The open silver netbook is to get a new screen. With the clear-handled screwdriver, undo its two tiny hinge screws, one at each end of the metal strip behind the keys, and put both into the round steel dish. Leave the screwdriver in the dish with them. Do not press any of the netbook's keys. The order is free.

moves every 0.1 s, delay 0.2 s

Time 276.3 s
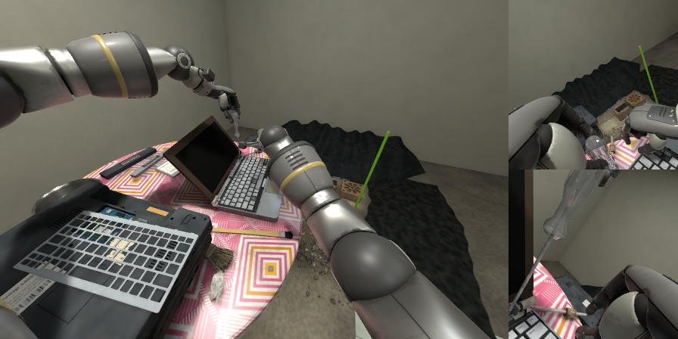C538 R504578388487590541503459591007t513525605i513553606m506537562r492534555l482533550e539559277 L484548384534594492453510412007t509475604i513449605m505462552r491464547l482465543e407510307

L499505499499480499500t507482495
L500504499499480500500
L500504499499480500500
L500505499499480499500
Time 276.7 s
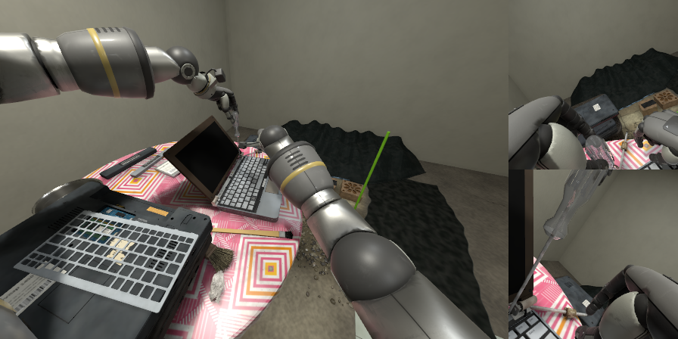C538 R504578388487590541503459591007t513525605i513553606m506537562r492534555l482533550e539559277 L483548384536593502480510402007t509476604i513449605m505462552r491464547l482465543e406505306

L500505499499479499500t508482495i503516494
L500505499500479499500
L501505500500480499500
L501505500499480499500t509482494i502517493
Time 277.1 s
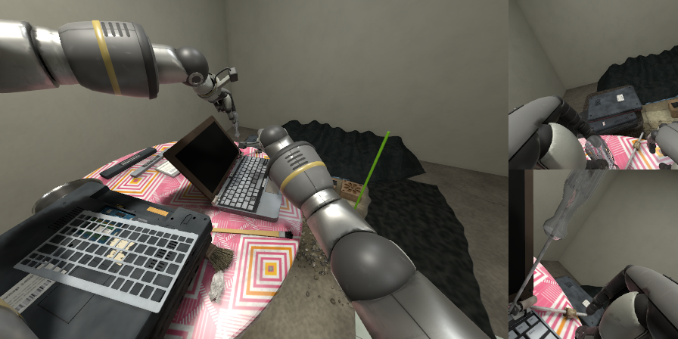C538 R504578388487590541503459591007t513525605i513553606m506537562r492534555l482533550e539559277 L483548384534593512510509401007t509475604i514449605m505462552r491464547l482465543e409501306

L501505499499480499500
L500505499499480500500
L500505499499480500500t510483495
L501504499500479499500
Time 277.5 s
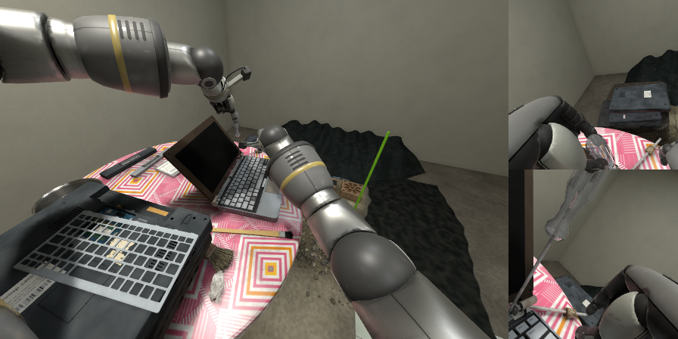C538 R504578388487590541503459591007t513525605i513553606m506537562r492534555l482533550e539559277 L483548384531593521538508408006t510474604i515448606m505462552r491464547l482465543e415498308

L501505500500479499500
L500505500499480499500t511483495
L500505499499480499500
L501505500499480500500
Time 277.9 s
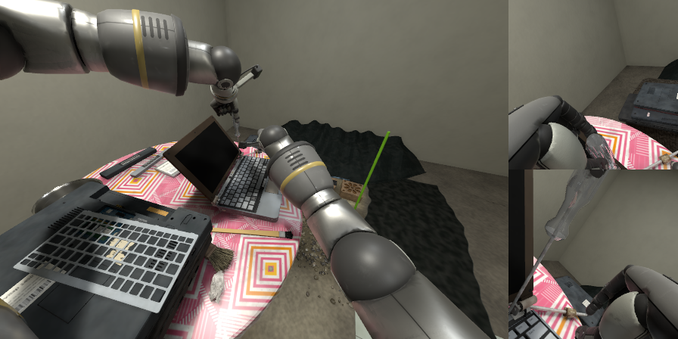C538 R504578388487590541503459591007t513525605i513553606m506537562r492534555l482533550e538559277 L483548383525593529564507423007t510474604i515448606m505462552r491464547l482465543e422496311

L502505500499480500500
L501504500499480499500
L501505500499479499500
L501505500500479499500
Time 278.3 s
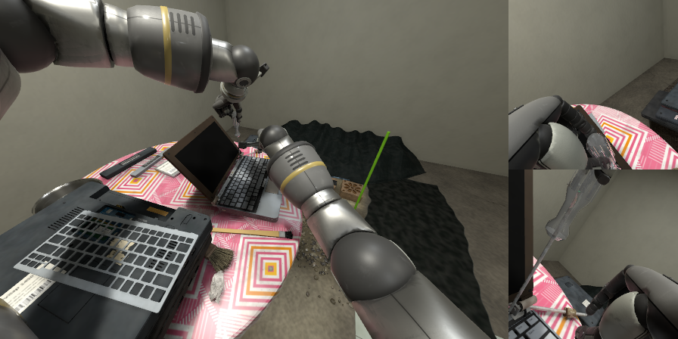C538 R504578388487590541503459591007t513525605i513553606m506537562r492534555l482533550e538559277 L483548383517593534583505445007t512475604i515448606m505462552r491464547l482465543e432494313

L501505500500480500500
L501505500499480500500
L501505500499483499500
L500505501499490499500
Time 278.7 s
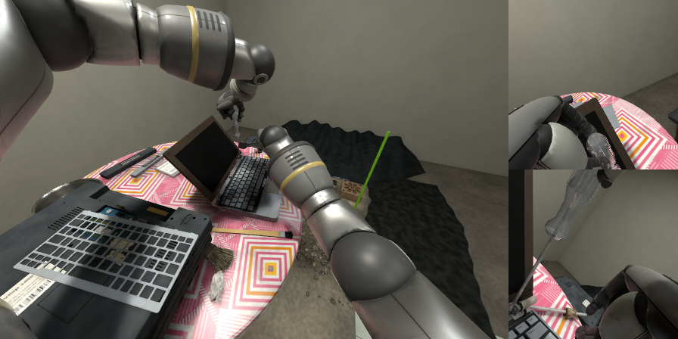C538 R504578388487590541503459591007t513525605i513553606m506537562r492534555l482533550e539559277 L483548383507593537596504472007t512475604i515448606m505462552r491464547l482465543e441497316

hold
hold
Le496512503
hold
